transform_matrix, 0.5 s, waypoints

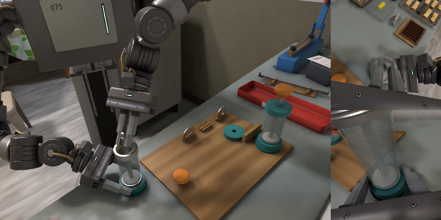R 561 25 28, 46 80 -39, 87 -50 0, 67. L 562 27 166, 51 -43 -74, -65 -76 0, 11. Camera 988 -2 544, -78 25 -58, 34 94 -5
right matrix: 0.193 0.867 0.459 0.561 0.339 -0.498 0.798 0.025 0.921 0.002 -0.390 0.028; gripper: 0.067
left matrix: 0.567 -0.647 0.511 0.562 -0.479 -0.763 -0.434 0.027 0.670 0.002 -0.742 0.166; gripper: 0.011

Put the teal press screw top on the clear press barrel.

right matrix: 0.197 0.867 0.457 0.562 0.348 -0.498 0.795 0.025 0.917 0.002 -0.400 0.027; gripper: 0.060
left matrix: 0.556 -0.654 0.513 0.562 -0.485 -0.756 -0.440 0.027 0.675 -0.004 -0.737 0.167; gripper: 0.037
